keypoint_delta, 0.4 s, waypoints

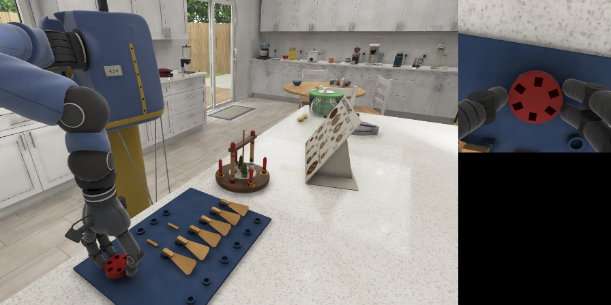R -258 486 447, 2 100 1, -89 1 46, 59, tips 0 -41 177, 15 40 178, -15 40 178. Base. Camera 530, 0 42 91, 100 0 0

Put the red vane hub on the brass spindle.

R500503500480501511518500491t500510498i500492499m500492499 B500500500
